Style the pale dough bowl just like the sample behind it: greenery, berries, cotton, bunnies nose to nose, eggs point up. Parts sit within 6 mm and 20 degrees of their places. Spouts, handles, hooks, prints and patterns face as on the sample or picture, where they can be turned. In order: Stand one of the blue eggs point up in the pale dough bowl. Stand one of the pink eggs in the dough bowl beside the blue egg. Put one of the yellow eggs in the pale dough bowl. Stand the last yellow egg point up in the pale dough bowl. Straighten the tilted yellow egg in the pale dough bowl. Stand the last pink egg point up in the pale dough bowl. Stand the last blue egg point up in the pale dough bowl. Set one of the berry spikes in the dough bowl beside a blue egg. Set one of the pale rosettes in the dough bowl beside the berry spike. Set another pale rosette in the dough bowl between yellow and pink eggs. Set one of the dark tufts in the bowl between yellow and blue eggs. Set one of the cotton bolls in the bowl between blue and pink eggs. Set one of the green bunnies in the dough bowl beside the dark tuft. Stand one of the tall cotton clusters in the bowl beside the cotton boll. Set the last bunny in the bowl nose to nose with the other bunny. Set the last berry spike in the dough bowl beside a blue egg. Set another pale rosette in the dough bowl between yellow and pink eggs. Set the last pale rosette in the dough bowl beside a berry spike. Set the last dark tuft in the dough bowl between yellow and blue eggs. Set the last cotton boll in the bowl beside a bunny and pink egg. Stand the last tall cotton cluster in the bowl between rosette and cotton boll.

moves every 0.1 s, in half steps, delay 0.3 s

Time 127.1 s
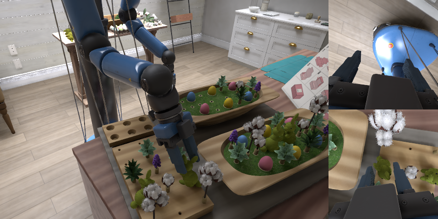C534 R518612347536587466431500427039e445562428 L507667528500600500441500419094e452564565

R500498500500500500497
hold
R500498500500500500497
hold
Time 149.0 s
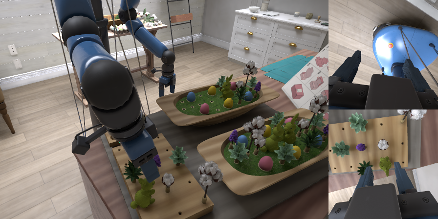C534 R492598333523596514552500415048e446544398 L507667528500600500441500419094e452564565

hold
R500514500501500502497
R500530500
R500550500
R500564500
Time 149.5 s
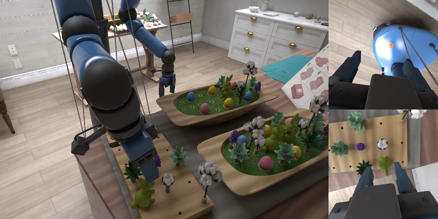C534 R492598333522597513552500414048e446544398 L507667528500600500441500419094e452564565

R500556500
R500536500500500500497
R498516501
hold
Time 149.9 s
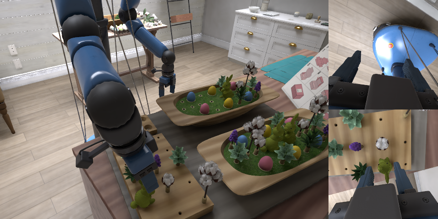C534 R492608333522597514552501415045e447543397 L507668528500600500441500419094e452564565

hold
R500500500498500501497
hold
R501500502500500500497
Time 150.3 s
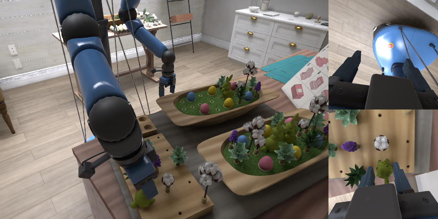C534 R492613333522597514552501415042e447542396 L507667528500600500441500419094e452564565

hold
R500498500500500500497
hold
R500500500500500500497
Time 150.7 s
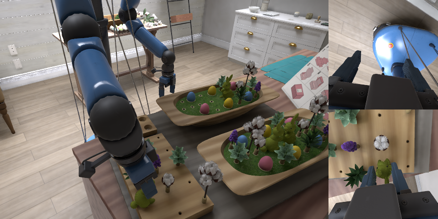C534 R492613333521597514552501415036e447542396 L507668528500600500441500419094e452564565

R500500500
R500498500500500500497
hold
R500500500500500500497
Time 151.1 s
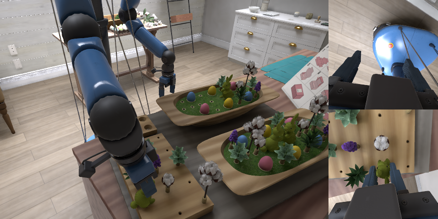C534 R492613333521597514552501415030e447542396 L507667528500600500441500419094e452564565

hold
R500500500500500500497
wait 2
R500486500499500498500
R500470500
R501452502
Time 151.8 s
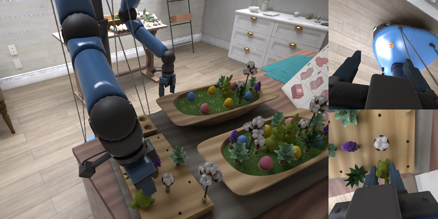C534 R492613333521597514552501415027e447542396 L507667528500600500441500419094e452564565

R505436506
R520422517
R538418530
R554428545
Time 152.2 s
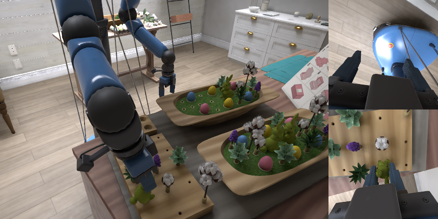C534 R492607333522597513552500415027e446544398 L507667528500600500441500419094e452564565

R564444557502502499500
R572462567
R572474572500502500500
R569484575500502500500
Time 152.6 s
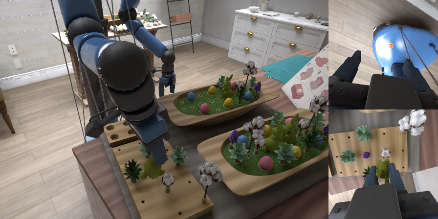C534 R499590339522597513552500414027e449545401 L507667528500600500441500419094e452564565

R568490578
R564496584502502499500
R563498585
R559498587500502500500
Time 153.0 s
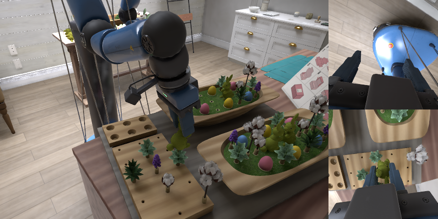C534 R515584354522597512550500414027e456548409 L507668528500600500441500419094e452564565

R556498589500502500500
R550498591502502499500
R547498593502502499500
R545500594500502500500
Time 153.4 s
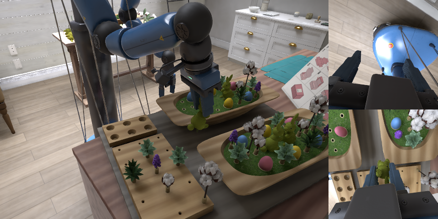C534 R529583373522597512549500413027e461551418 L507667528500600500441500419094e452564565

R541502596500502500500
R536504598502502499500
R532508600502502499500
R528512600500502500500
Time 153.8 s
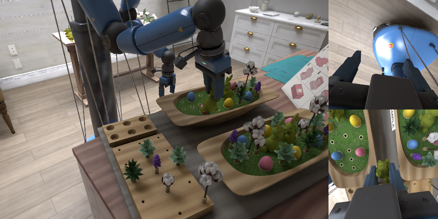C534 R540583394523597512547500412027e464554428 L507667528500600500441500419094e452564565

R525516599500502500500
R521524590
R514532578502502499500
R510532551
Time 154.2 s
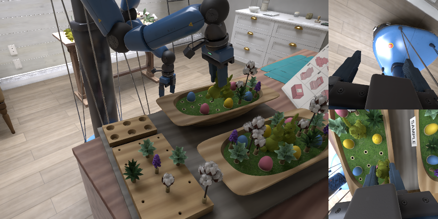C534 R547585416523597512546500411027e465557438 L507668528500600500441500419094e452564565

R504528522
R501514506
hold
hold
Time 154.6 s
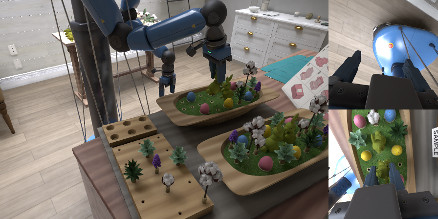C534 R551591432523597512545500411027e464559445 L507668528500600500441500419094e452564565

R498508501
R498516501
R498522501
R500524500
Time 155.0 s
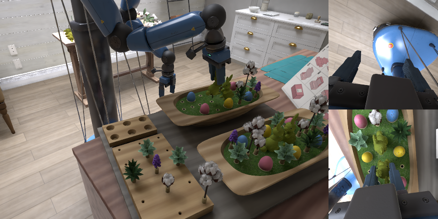C534 R551593433523597512545500411027e463559446 L507667528500600500441500419094e452564565

R500526500
R500526500
R500520500
R500512500
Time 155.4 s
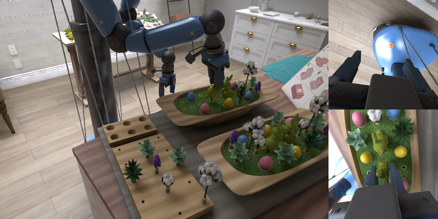C534 R551598433523597512545500411027e462560446 L507668528500600500441500419094e452564565

R500506500
hold
hold
R500500500500500500521
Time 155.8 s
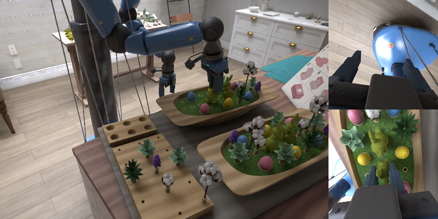C534 R551602433523597512545500411027e461561446 L507668528500600500441500419094e452564565

hold
hold
hold
hold
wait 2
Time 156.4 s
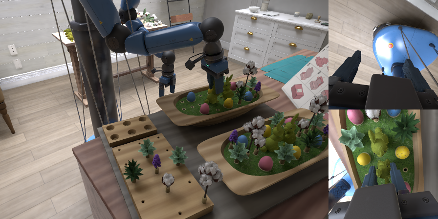C534 R551603433523597512545500411039e461561446 L507668528500600500441500419094e452564565

hold
R500486500497500499500
R497470499
R484464490502500499500
R468464476503502496497
R445472458502502495500
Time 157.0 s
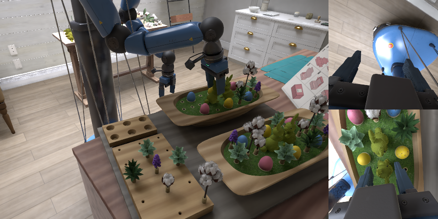C534 R551602433524597511545499411048e461561446 L507668528500600500441500419094e452564565

R428484445502502495500
R422492434504502494500
R424498429504502494497
R427504425504504494500
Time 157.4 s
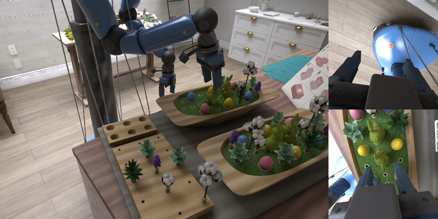C534 R544594428526596512544499410048e456563445 L507668528500600500441500419094e452564565

R432506422504504494497
R437508420504502494500
R440510416504502494500
R443510412502504495500
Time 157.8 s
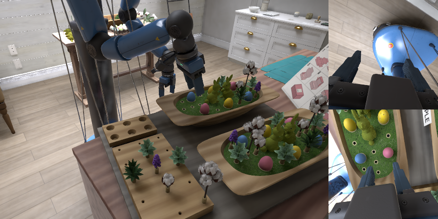C534 R527593413532594514542499409042e444567443 L507667528500600500441500419094e452564565

R446510411502504495500
R452510408503504492500
R457512405503502492500
R461514403502502495500
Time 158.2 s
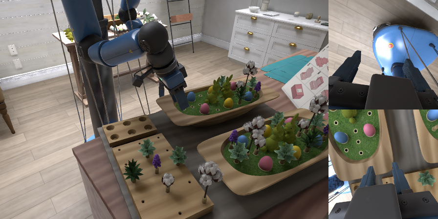C534 R513595394537592516540500408039e438567438 L507667528500600500441500419094e452564565

R465514403502504495500
R471516407502504495500
R478518415502502495500
R486518440500502496500
